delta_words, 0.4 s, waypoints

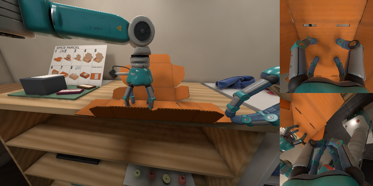R 203 111 171, -58 78 23, -15 18 -97, 5, tips 0 -9 123, 9 0 123, 0 9 123, -9 0 123. L 1 147 296, 0 100 0, -64 0 76, 65, tips 0 40 123, 40 0 123, 0 -39 123, -41 0 123. Base. Camera 163, 0 33 94, 100 0 0

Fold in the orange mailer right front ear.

R left 15 down 18 away 3 tipright 1 close 2t500500500i500500500m500499500r501500501 L down 7 tipaway 0 open 6t500500500i499500501m500494500r498500501 B500500500
